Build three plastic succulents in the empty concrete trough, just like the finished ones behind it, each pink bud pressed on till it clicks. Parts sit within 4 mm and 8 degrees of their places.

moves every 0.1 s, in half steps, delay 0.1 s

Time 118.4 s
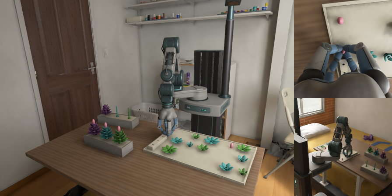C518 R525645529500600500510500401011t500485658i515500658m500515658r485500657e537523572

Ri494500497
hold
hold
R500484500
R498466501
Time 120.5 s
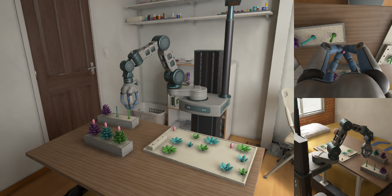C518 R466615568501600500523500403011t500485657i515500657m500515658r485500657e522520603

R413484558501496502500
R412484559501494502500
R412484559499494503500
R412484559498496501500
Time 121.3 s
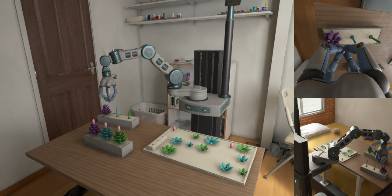C518 R429609593501600500531500405011t500485657i515500657m500515658r485500657e500534609

R459518525501498502500
R478522510
R492514502
hold
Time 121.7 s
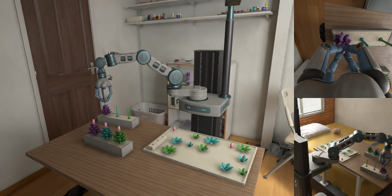C518 R421613598501600500532500405011t500485657i515500657m500515658r485500657e492542609

hold
hold
hold
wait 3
R501504502
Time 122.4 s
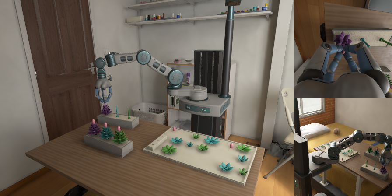C518 R421613598500600500532500405011t500485657i515500657m500515658r485500657e492542609

R501508502i495500498
R501510502
R500512500e498508508
R500512500e498508508
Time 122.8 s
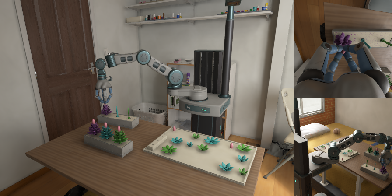C518 R421614599500600500532500405011t500485657i515500657m500515658r485500657e492542610

R501510502e500502504
R502510499
R501508497
hold
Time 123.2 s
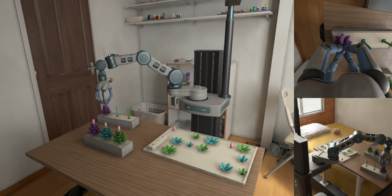C518 R421617599500600500532500405011t500485657i515500657m500515658r485500657e492543611

hold
R500502500
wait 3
R500510500t500508496i489499494m500487493r510499495
R500518500t500513494i482499490m500480489r517499491
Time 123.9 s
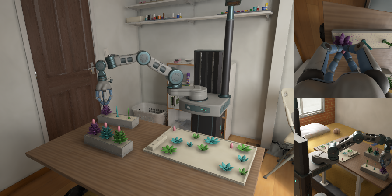C518 R421617599500600500532500405010t500485657i515500657m500515657r485500657e491543611

R500522500t500515492i478499488m500477486r521499488
R500526500
R500532500i478500487m500478487
R500532500
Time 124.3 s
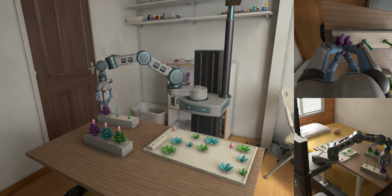C518 R421618599499600500532500405009t500486657i514500657m500514657r486500656e491543611

R500534500
R500532500
R502524499
R500514500
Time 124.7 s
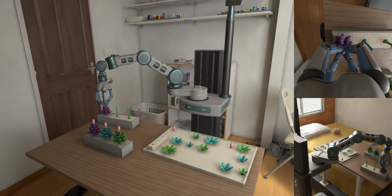C518 R421618599499600500532500405009t500486657i514500657m500514657r486500656e491544611

R500506500
R500498500
R500492500
R500488500
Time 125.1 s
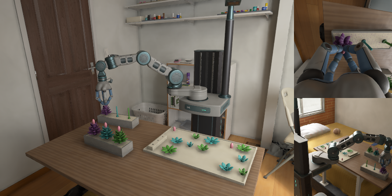C518 R421617599500600500532500405009t500486657i514500657m500514657r486500656e491544611

hold
hold
R500498500
hold
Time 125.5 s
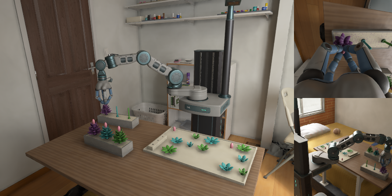C518 R421616599500600500532500405009t500486657i514500657m500514657r486500656e492543611

hold
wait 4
R500506500t500511494i483500490m500483490r516500491
R500512500t500508496i487500493m500486493r513500494
Rt500507497i489500495m500489495r510500495
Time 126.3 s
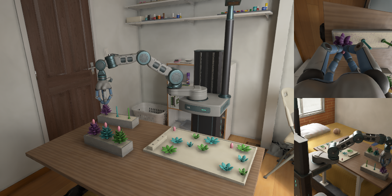C518 R421616599500600500532500405009t500486657i514500657m500514657r486500656e491543611

Rt500505498i492500497m500492497r507500497
Rt500502499i497500499m500497499r503500499
R500500500t500499500i501500500m500501500r499500500
Rt500497499i503500499m500503499r497500499
Rt500495499i505500499m500505499r495500499
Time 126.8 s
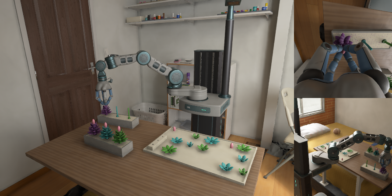C518 R421617599500600500532500405012t500485657i515500658m500516658r484500657e491543611

Rt500493500i507500499m500507499r493500500
Rt500495501i505500500m500505500r495500501
hold
hold
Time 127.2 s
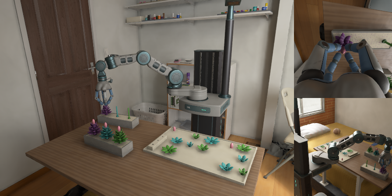C518 R421617599500600500532500405024t500478657i521500657m500522657r478500657e491543611

hold
R500484500
R503468498t500494500i507500501m500506501r494500500
R519454489t500482500i519500501m500518501r482500500
R538448478t500471500i530500500m500529500r471500500
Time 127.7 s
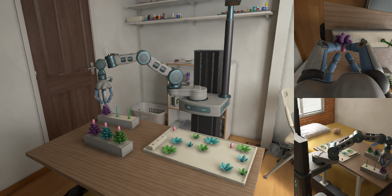C518 R421614598500600500532500405027t500477658i523500657m500523657r477500657e492542610

R564460463t500473500i528500500m500528500r472500500
R583480453
R594496447
R594506447
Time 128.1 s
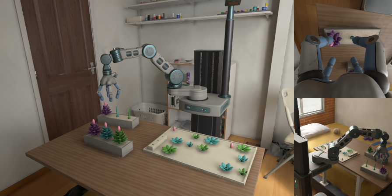C518 R434606591500600500532500405086t500447658i552500658m500552658r448500658e503531609

R594514447t500499500
R594518447
R594518447e551478501
R593518445
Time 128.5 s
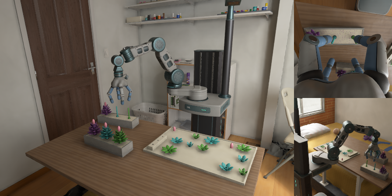C518 R454609580499600500532501405092t500444658i555500658m500555658r445500658e517522608

R594518447
R593518445499498498500
R594516447
R593516449
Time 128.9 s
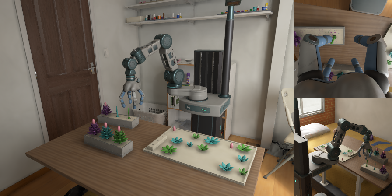C518 R474613568500600500532500405092t500444658i555500658m500555658r445500658e527518607

R592516448
R593518445
R593518445
R592518448
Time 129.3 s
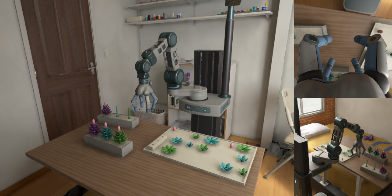C518 R495616557500600500532500405092t500444658i555500658m500555658r445500658e535516605

R592516448
R591516446
R593518445
R593518445
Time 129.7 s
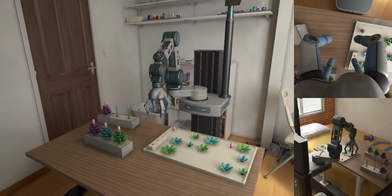C518 R515620545500600500532500405092t500444658i555500658m500555658r445500658e540515600

R592518448
R592516448
R592518448
R593518445
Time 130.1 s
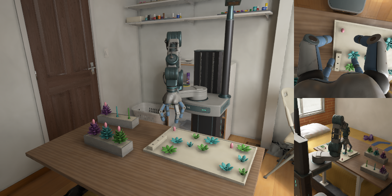C518 R535624534500600500532500405092t500444658i555500658m500555658r445500658e544515590

R593518445500498500500
R592518448e527514443
R592516448
R592518448
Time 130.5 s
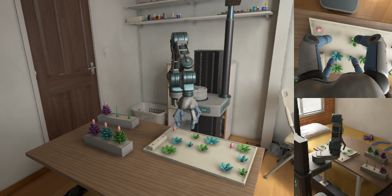C518 R555628522499600501533501406092t500444658i555500658m500555658r445500658e550517577

R593522445
R588526448
R573532459
R556536468
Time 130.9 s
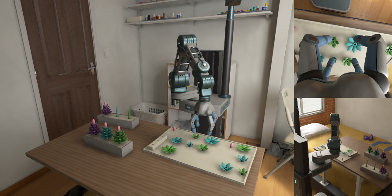C518 R575633511500600501533501406092t500444658i555500658m500555658r445500658e560521563

R535536480
R516530491
R505516497
hold
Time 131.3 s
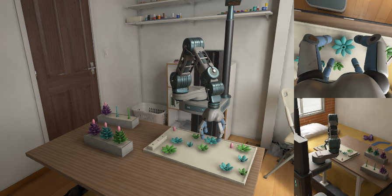C518 R584640506500600500533501406092t500444658i555500658m500555658r445500658e566525554

R500500500
hold
hold
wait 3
R498506501
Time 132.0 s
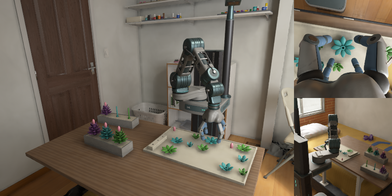C518 R584641506500600500533500406092t500444658i555500658m500555658r445500658e566525554

R498514501
R500520500
R500520500
R500516500
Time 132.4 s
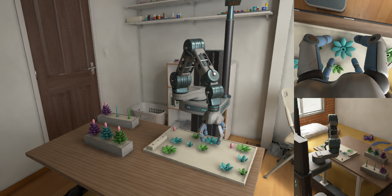C518 R584644506500600500533500406092t500444658i555500658m500555658r445500658e566526552

R500512500
hold
hold
hold
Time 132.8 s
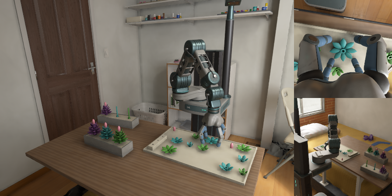C518 R584646506500600500533500406092t500444658i555500658m500555658r445500658e567527551

R500500500t500505500i495500500m500495500r505500500
hold
Rt500505500i495500500m500495500r505500500
Rt500505500i495500500m500495500r505500500
Rt500501500i499500500m500498500r501500500
Rt500503499i495500499m500494499r505500499
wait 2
R500484500
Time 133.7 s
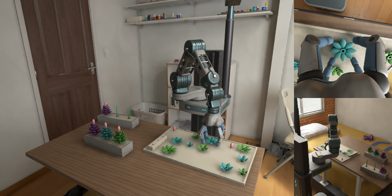C518 R584646506500600500533500406082t500449657i551500658m500551658r449500657e567527551

R497468502
R483454510
R463446521
R440452536
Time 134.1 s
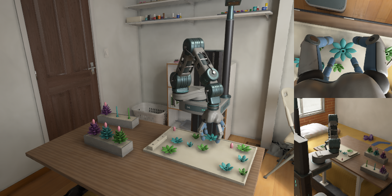C518 R583640507500600500533500406082t500449657i551500657m500551658r449500657e565524555

R421464547500500500500
R412474552
R409480554
R409482554
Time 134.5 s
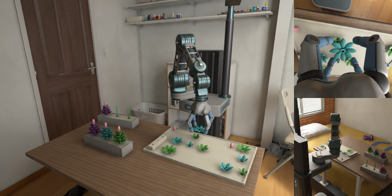C518 R567632516500600499533499406082t500449657i551500657m500551658r449500657e555519569

R408482552
R408482552
R409482554
R409482554
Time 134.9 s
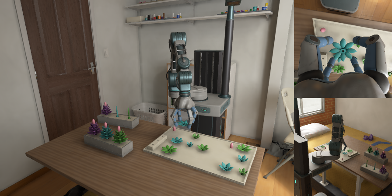C518 R547628527500600499533499406082t500449657i551500657m500551658r449500657e547516583

R409484554
R408484552
R408482552
R409482554
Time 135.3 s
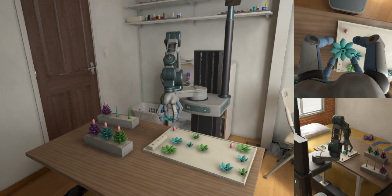C518 R527624539500600499533499406082t500449657i551500657m500551658r449500657e542515594

R409482554
R410482551
R410482551500502500500e475506528
R408484552
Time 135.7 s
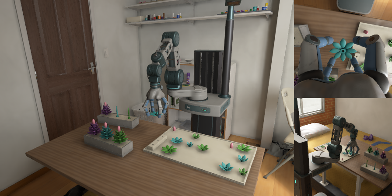C518 R507620550500600500533499406082t500449657i551500657m500551658r449500657e538515602

R409484554
R410482551
R408482552
R407482555
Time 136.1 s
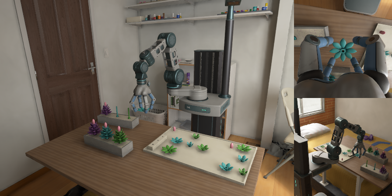C518 R487616562501600499533499406082t500449657i551500657m500551658r449500657e532516606

R409484554
R411484553
R410482551
R408484552
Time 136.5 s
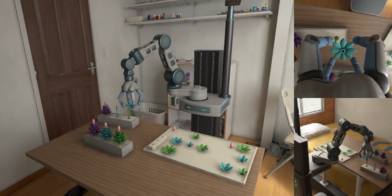C518 R467613573501600500533499405082t500449657i551500657m500551658r449500657e523519608

R410488551
R423498546
R437510536
R460518523
